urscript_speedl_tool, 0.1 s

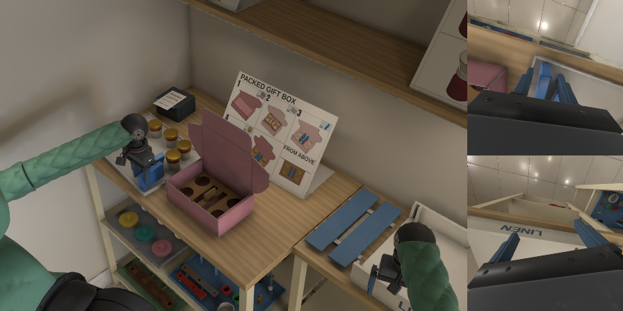R 404 1090 741, 0 100 0, -94 0 35, 110. L -304 1167 1259, 0 100 0, -74 0 67, 46. Base. Camera 1225, 0 65 76, 100 0 0

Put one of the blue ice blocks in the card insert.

speedl(in_tool([0.000, 0.000, 0.000, 0.00, 0.00, 0.00]), a=5) # right
rq_move(0) # right
speedl(in_tool([-0.001, -0.004, 0.004, 0.00, 0.00, 0.00]), a=5) # left
rq_move(241) # left
set_base([0.000, 0.000, 0.00])
